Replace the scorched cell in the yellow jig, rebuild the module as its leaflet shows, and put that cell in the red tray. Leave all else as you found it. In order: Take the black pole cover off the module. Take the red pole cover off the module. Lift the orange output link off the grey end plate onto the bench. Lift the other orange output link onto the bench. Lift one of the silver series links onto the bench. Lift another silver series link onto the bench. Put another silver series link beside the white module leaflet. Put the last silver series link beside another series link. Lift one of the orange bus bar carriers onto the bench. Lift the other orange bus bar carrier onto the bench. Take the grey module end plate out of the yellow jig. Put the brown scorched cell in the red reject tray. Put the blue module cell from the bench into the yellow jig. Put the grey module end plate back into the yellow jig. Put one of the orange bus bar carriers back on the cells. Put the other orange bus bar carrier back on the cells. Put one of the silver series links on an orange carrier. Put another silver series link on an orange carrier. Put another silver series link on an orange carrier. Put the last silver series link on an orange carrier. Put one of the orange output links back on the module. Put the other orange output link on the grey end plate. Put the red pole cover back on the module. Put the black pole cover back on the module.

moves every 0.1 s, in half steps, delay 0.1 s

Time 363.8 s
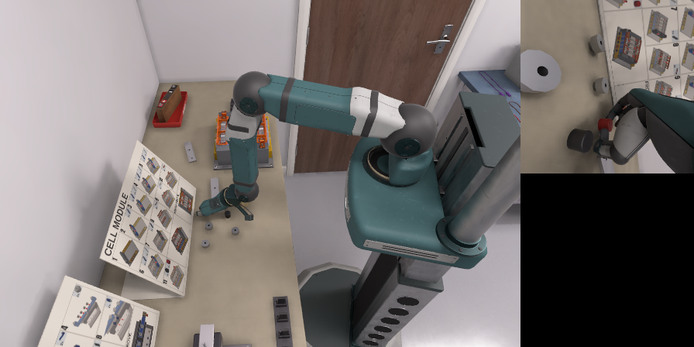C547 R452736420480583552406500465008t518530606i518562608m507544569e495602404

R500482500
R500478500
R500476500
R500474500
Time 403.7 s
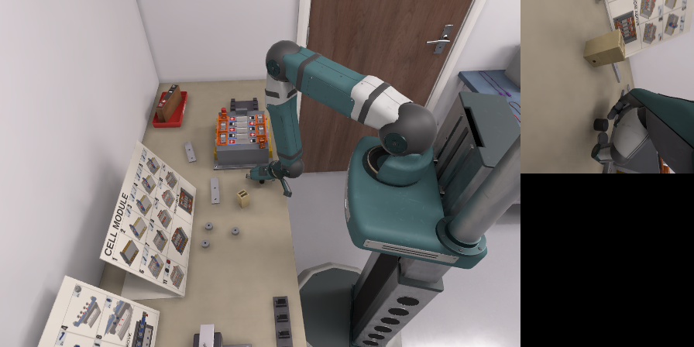C547 R498734457506584554401500511018t517524606i517569608m506543574e514600438

R500510500
hold
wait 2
Rt501505500i501495500
hold
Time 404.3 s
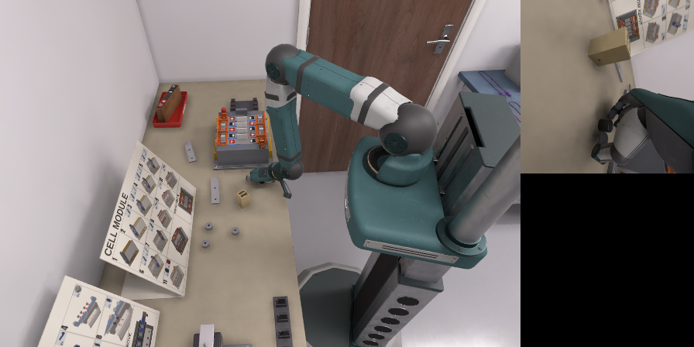C547 R498736457506584554401500510017t517524606i517569608m506543574e514603438

Rt500504500i500495500
Rt500502500i500495500
Ri501495500
Rt500502500i500497500
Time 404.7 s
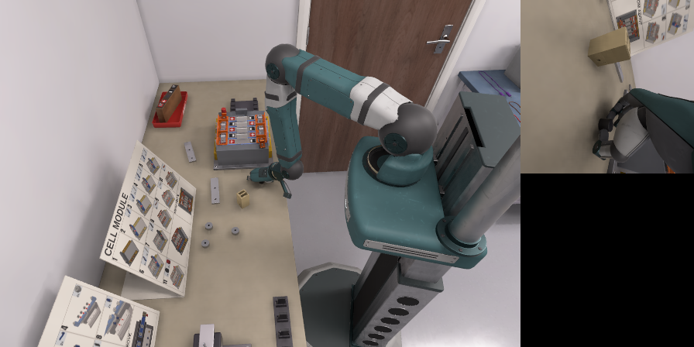C547 R498736457506584554401500510010t518529606i518564608m506543574e514602438

Rt500500499i500499499
Rm500500498
Rt500502499i500497499m500500497
Rm500500497
Rm500500497
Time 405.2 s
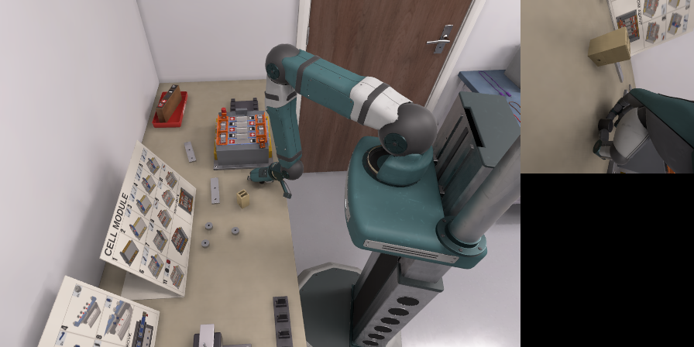C547 R498736457506584554401500510008t518529606i518562608m506544571e514602438

hold
R500496500m500500498
R500488500
R500482500
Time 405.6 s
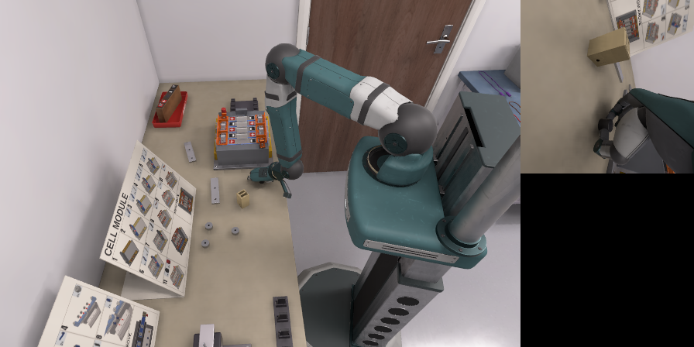C547 R498735457506584554401500510008t518530606i518562608m506544569e514602438

R500480500
R500476500
R500472500
R500474500
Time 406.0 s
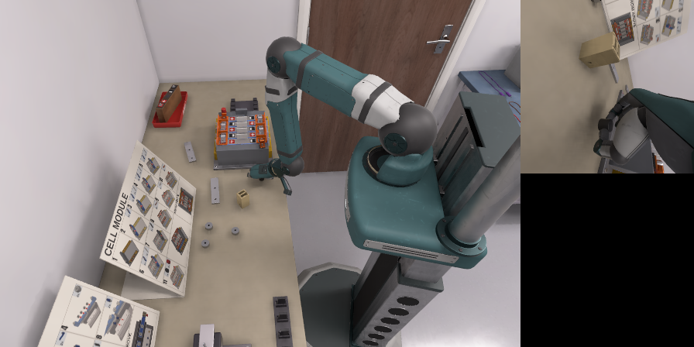C547 R498731457506584554401500510008t518530606i518562608m506544568e514598438

R500482500
R500488500
hold
hold
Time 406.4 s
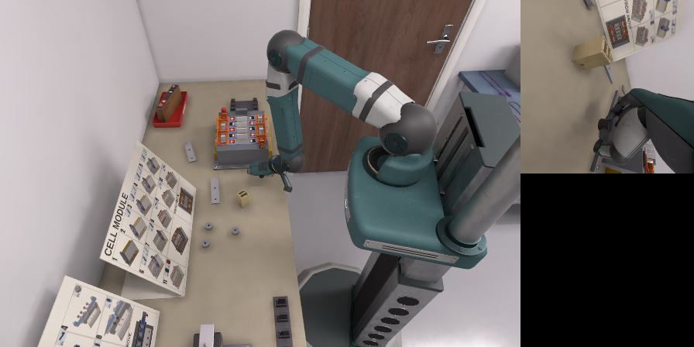C547 R498727457506584554401500510008t518530606i518562608m506544568e515593437

hold
R499484510500502500500
R501466518500504500500
R502446530500506500500
R502430538500508500500
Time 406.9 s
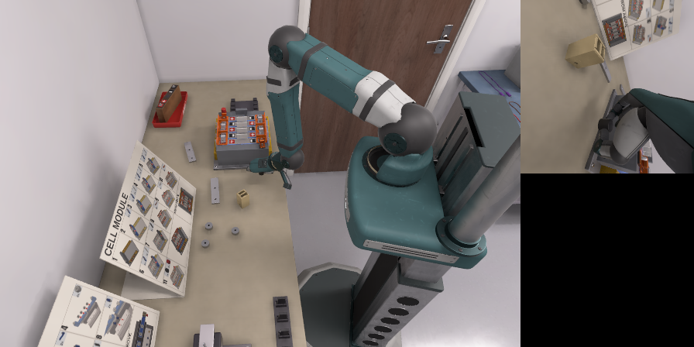C547 R498724459506584554401500512008t518530606i518562608m506544568e516590437

R501420546500508500500
R503420550500508500500
R503432560500510500500
R504452566500510500500
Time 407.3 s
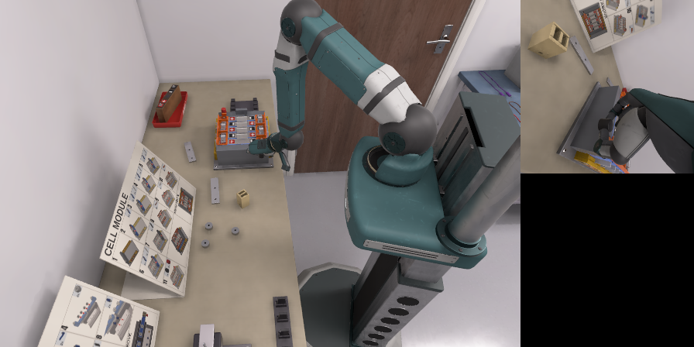C547 R499706469510584554402500518008t518530606i518562608m506544568e526570436

R503476564500510500500
R504496552500508500500
R503510534
R503518518502502500500
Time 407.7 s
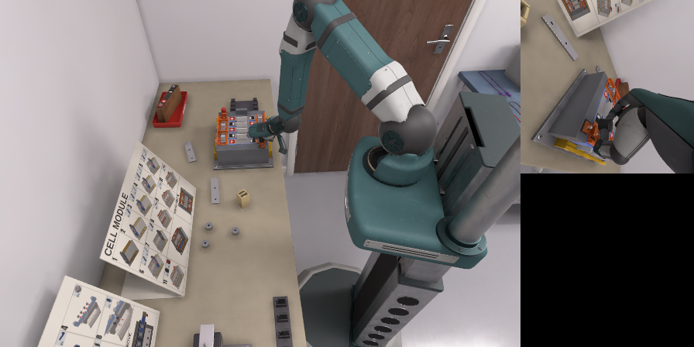C547 R499702480513584553403500524008t518530606i518562608m506544568e529568438

R501516508
R500512502
hold
hold
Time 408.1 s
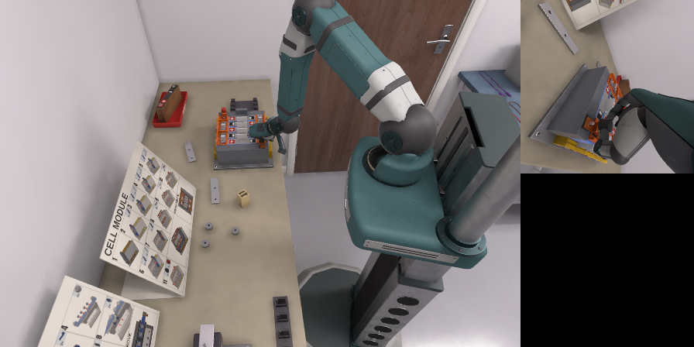C547 R499705483514583553403500525008t518530606i518562608m506544568e529571440

hold
R500502500
hold
R500500500
hold
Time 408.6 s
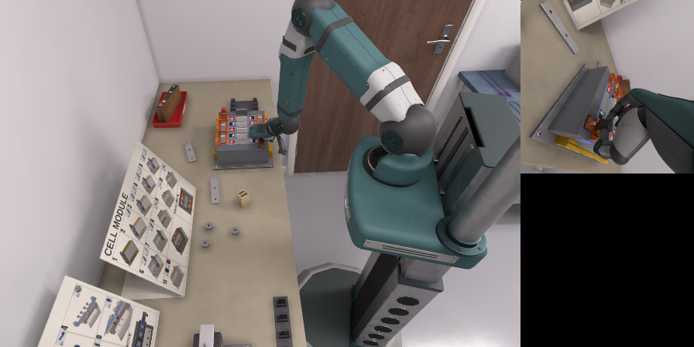C547 R499705483514583553403500525008t518530606i518562608m506544568e529572440

hold
R500508498t501502499i501496498
R500516498t501505498i501493497m500500499
R500518500t501508497i502491495m500501498
R500516500m500500497
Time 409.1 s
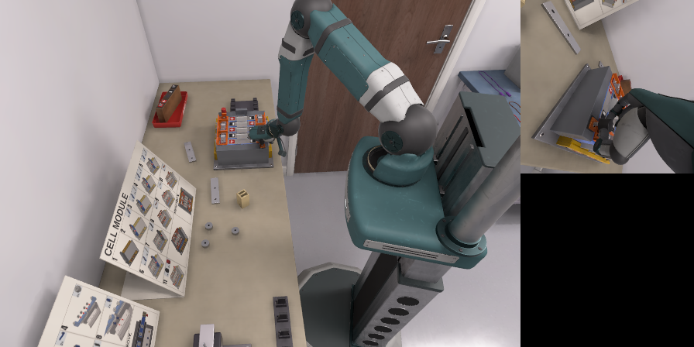C547 R499707482514583553403500525007t518530606i518561608m506544568e528573441

R500514498t500508497i502490496m500500497
R500510498m500500497
R500508500m500501498
R500508500
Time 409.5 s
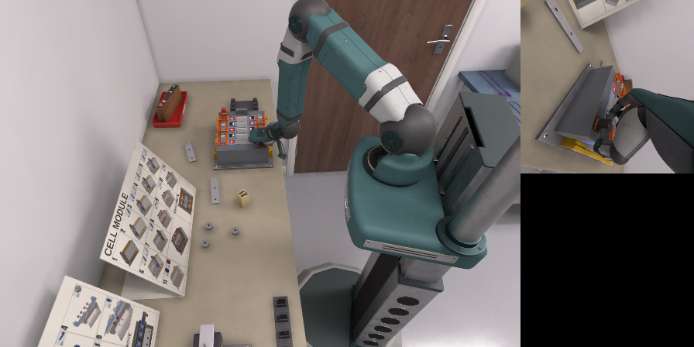C547 R499710482514583553403500525007t518531607i518561608m506544564e528576442

hold
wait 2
R500500500
R500498500
R498494500
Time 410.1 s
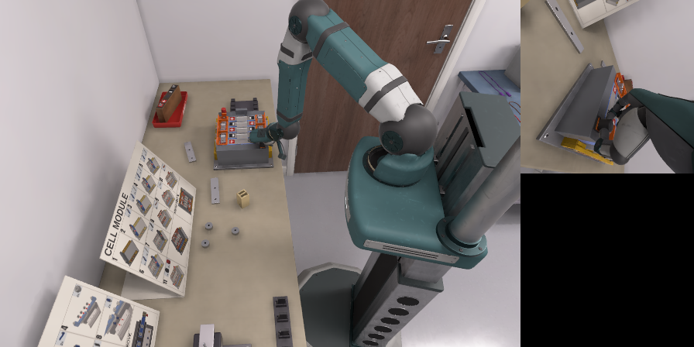C547 R499710482514583553403500525007t518531607i518561609m506545563e528577442

R498492500
hold
hold
R500496500
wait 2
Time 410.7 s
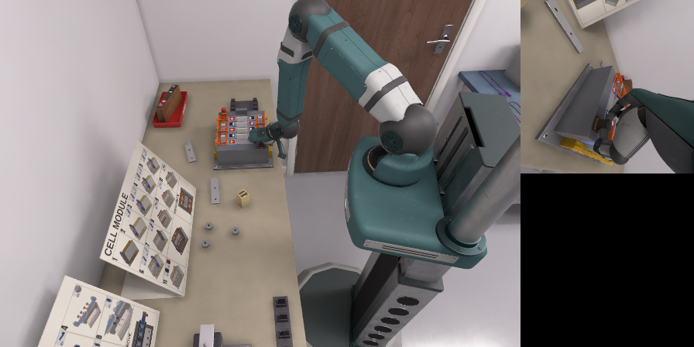C547 R499710482514583553403500525007t518531607i519561609m506545563e528576442

Rt500504498i500495497
R500496500t499500500i500499500
Rt500498500i500502500
Rt499496500i500504500
Rt498492500i499509499m500499503
Rm500499506
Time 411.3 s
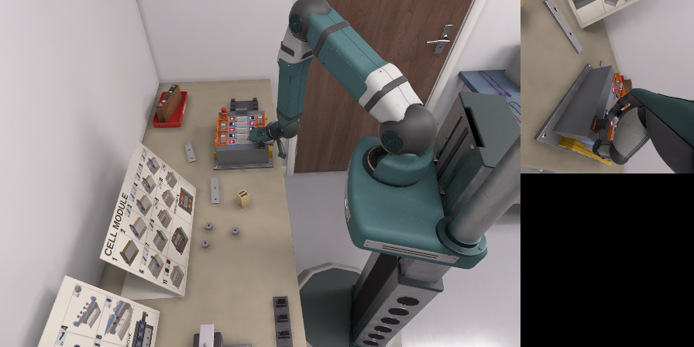C547 R499709482514583554403500525011t519528608i518563609m506545563e528576442

Rt499498499i499504499m500500506
Rt500502498m500500506
R500498500t500502499m500500505
R500492500
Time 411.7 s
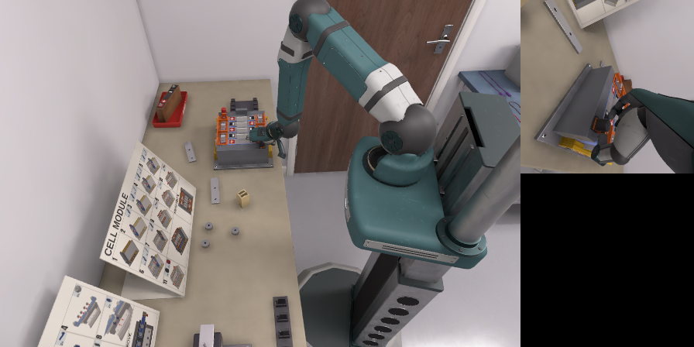C547 R499709482514583553403500525019t517523607i517570608m506544570e528576441

R500486500m500500502
R500480500
R500476500
R500474500
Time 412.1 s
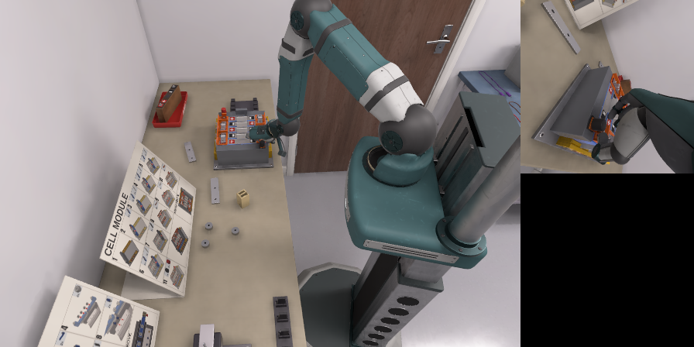C547 R499706482514583553403500525018t517524607i517570608m506544574e529572440

R500478500
R500484500
R500490500
hold
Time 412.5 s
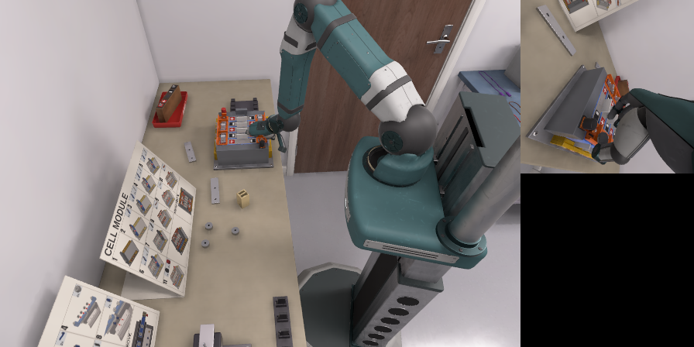C547 R499702482514583553403500525018t517524607i517570608m506544574e530569439

hold
hold
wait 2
R500484498t498490503i498511504
R497470496t499486511i498520516
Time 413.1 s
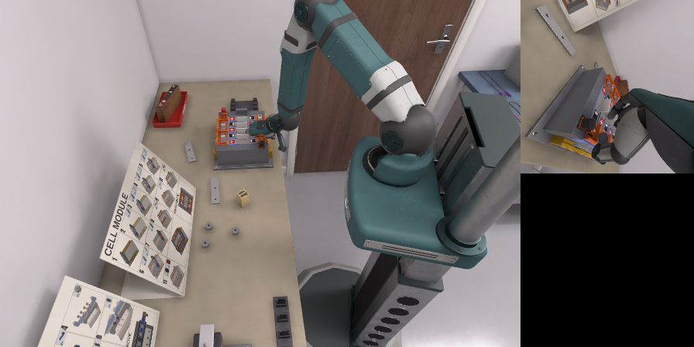C547 R499700482514583553403500525022t516522608i516573609m506544574e530567438

R497464490500498500500t499478516i499528516
R493466483500496498500t498473512i500520509
R489470477500494500500t502479505i501509501
R488476472500494500500t500489500i500505499
